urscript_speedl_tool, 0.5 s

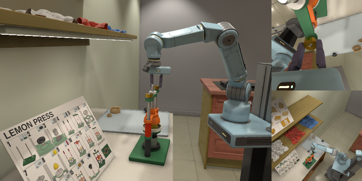R 85 194 1001, 0 100 -1, -97 0 24, 29. Base. Camera 495, 0 22 98, 100 -1 0

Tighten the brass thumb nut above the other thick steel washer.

speedl(in_tool([-0.025, -0.015, 0.001, 0.00, -0.01, 2.07]), a=5)
rq_move(172)
set_base([0.000, 0.000, 0.000])
